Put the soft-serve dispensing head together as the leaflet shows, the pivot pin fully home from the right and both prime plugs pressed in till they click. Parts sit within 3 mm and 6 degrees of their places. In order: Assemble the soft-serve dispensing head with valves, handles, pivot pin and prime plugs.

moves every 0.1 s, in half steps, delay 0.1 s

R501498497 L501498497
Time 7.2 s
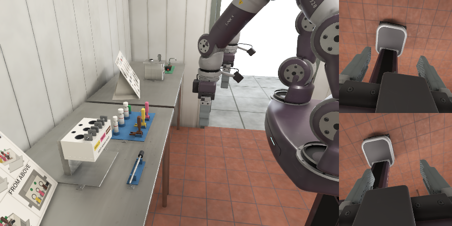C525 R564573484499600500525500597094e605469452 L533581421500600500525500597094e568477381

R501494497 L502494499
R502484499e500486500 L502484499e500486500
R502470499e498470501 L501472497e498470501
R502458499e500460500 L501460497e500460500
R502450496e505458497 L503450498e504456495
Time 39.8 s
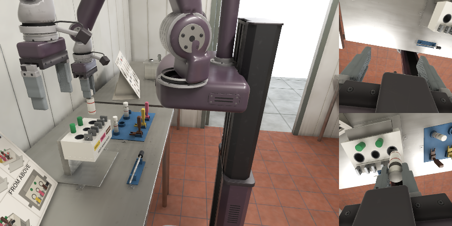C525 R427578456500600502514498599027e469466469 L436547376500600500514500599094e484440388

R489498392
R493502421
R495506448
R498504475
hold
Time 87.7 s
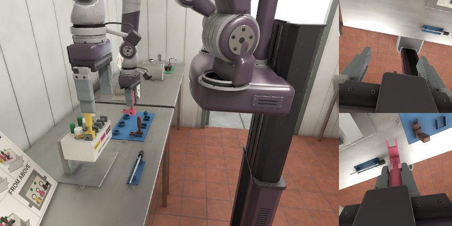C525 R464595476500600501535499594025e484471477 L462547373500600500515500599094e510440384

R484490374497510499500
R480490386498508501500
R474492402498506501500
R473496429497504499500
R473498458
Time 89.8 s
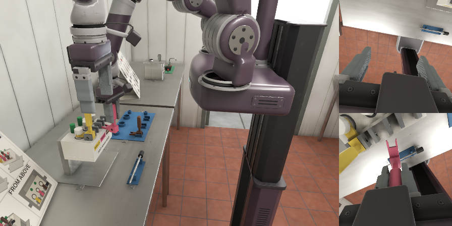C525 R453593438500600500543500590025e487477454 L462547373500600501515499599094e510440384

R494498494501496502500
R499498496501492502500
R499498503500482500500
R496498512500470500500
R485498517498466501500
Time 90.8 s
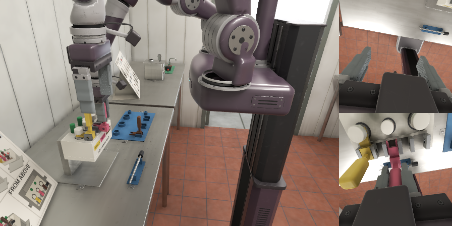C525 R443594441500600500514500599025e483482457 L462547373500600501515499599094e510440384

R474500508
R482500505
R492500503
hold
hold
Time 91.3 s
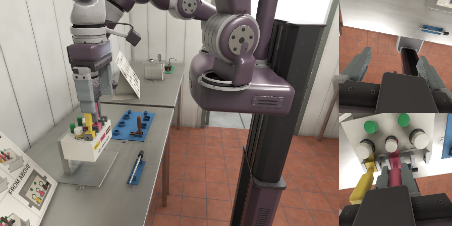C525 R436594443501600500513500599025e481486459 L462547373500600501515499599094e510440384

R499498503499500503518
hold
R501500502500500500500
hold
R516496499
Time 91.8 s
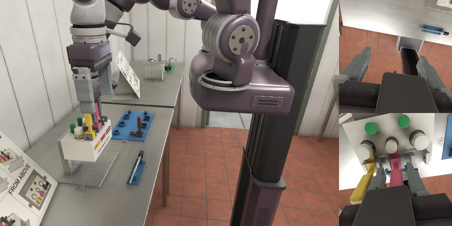C525 R436594443500600500513500599043e481486459 L462547373500600501515499599094e510440384

R537494497
R554494510500500500508
R564492532
R553492563
R536494598
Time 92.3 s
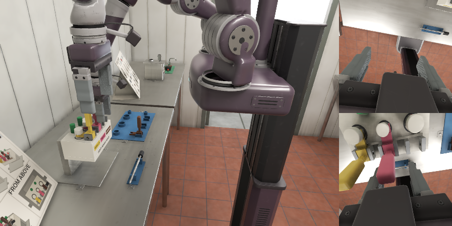C525 R446593445500600500513500599051e484479459 L462547372500600501515499599094e510440384

R524498621
R522502624
R529516620
R536536613
R544554603500500500500
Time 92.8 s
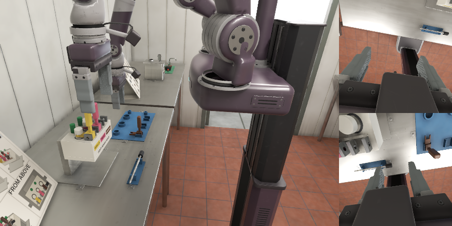C525 R454594475500600500513500599051e483474478 L462547373500600501515499599094e510440384

R549570592
R549574582e473558568 Le498502501
R546568573
R538556559
R526540540
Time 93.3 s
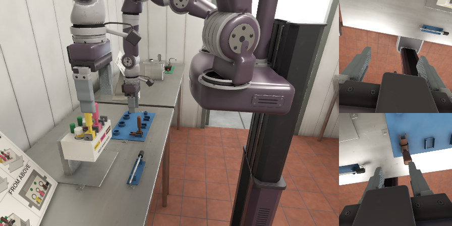C525 R465612499500600500513500599051e477486497 L462547373500600501515499599094e510440384

R517524522
R508510509
hold
hold
hold
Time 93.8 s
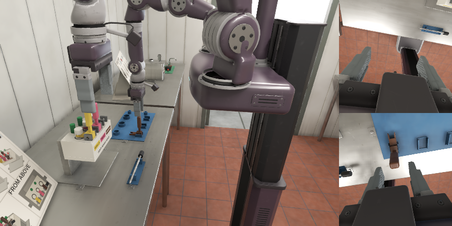C525 R469618505500600500513500599051e477492503 L462547373500600501515500599094e510440384

hold
R500514500
R499532498
R499546498
R499552498
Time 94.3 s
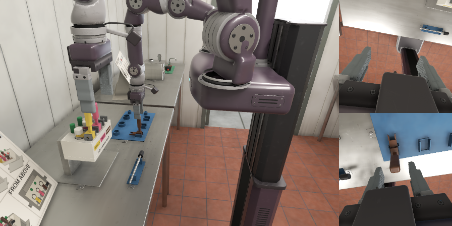C525 R469623504500600500513500599051e476495503 L462547373500600501515500599094e510440384

R502554499
R503552501
R503542501
R502530499
R502514499
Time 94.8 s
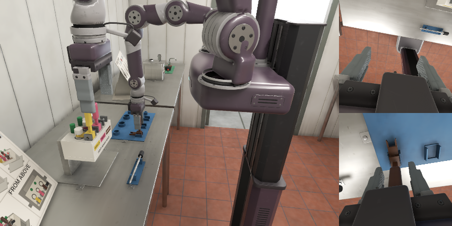C525 R468637504500600500513500599051e475509503 L462547373500600501515500599094e510440384

hold
hold
R503500501500500500460
R503500501500500500460
R503498501500500500460
R502498499500500500490
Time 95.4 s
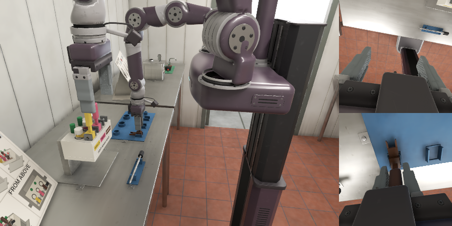C525 R468638504500600500513500599025e474512503 L462547373500600501515500599094e510440384

R502498499500500500490
R500498500500500500490
hold
R503498501
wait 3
R502476499
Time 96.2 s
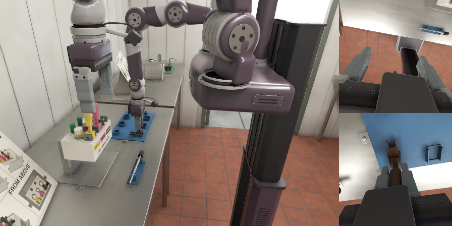C525 R468638504500600500513500599025e474512503 L462547373500600501515500599094e510440384

R502450499
R503424501
R503406501
R501390494500502500500
R499382484500504500500
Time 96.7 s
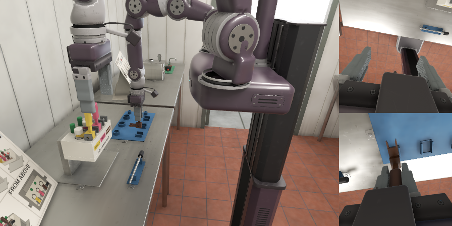C525 R469623504500600500513500599025e476496503 L462547373500600500515500599094e510440384

R495392456499508498500
R491414424501514497500
R487444396501520497500
R484468381500524500500
R485478376498524501500
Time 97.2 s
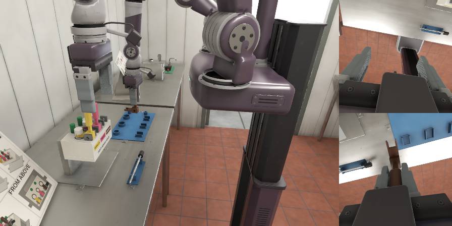C525 R466598489500600501524499597025e482473488 L462547373500600500514500599094e510440384

R485480378498522501500
R480482389498520501500
R476486406497516499500
R473492434497510499500
R474498460
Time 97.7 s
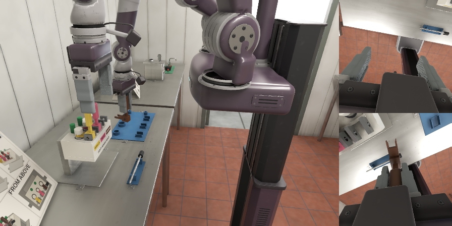C525 R461593458500600501542499591025e486472465 L462547373500600501515500599094e510440384

R483500482
R495498496
hold
hold
hold
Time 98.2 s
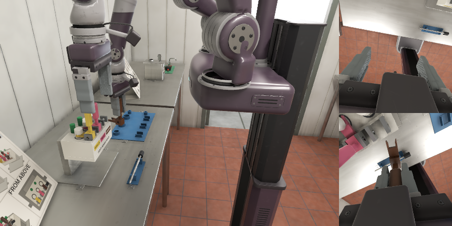C525 R457593453500600500544500590025e486473462 L462547373500600501515499599094e510440384

hold
R492500498
R485500495
R485498495
R488498496
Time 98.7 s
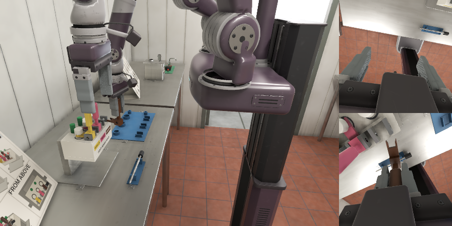C525 R455593452500600500544500590025e485474462 L462547373500600501514499599094e510440384

R494498494500496500500
R498498494500490500500
R497498502498480501500
R495498511498470501500
R485498517498466501500
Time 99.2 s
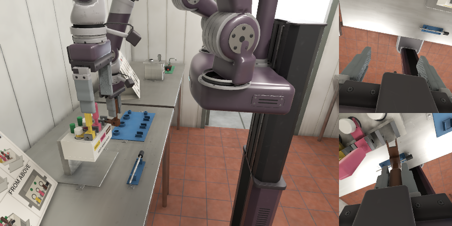C525 R453594451501600500537499593025e484475462 L462547373500600501515499599094e510440384

R473498518498468501500
R465500516498478501500
R460500512499488503500
R461498509
R465500509
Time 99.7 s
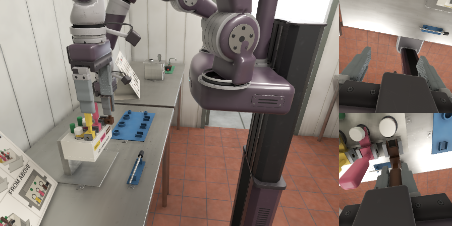C525 R445594455500600500514500599025e482478465 L462547373500600501515499599094e510440384

R473500506
R482502505
R491500504
hold
hold
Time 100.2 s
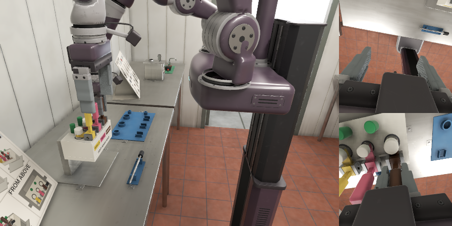C525 R438594457500600500514500599025e480482467 L462547373500600501515499599094e510440384

R500498500501500502517
hold
hold
hold
R507498503
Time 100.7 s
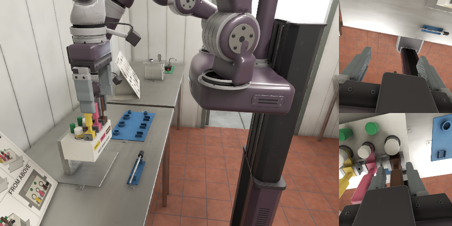C525 R438594456500600500514500599042e480482466 L462547373500600501515499599094e510440384

R522496500
R538496496
R556498494500500500503
R570502494
R580514495
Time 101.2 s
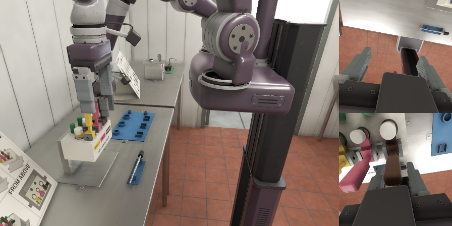C525 R447594455499600500514500599045e482478465 L462547373500600501515499599094e510440384

R586526496
R580530498
R569528500
R552522499
R536514500
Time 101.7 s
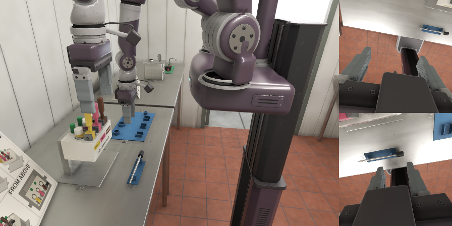C525 R467601454499600500514500599045e485477460 L462547373500600501515499599094e510440384

R520506501
hold
R503500501
hold
hold
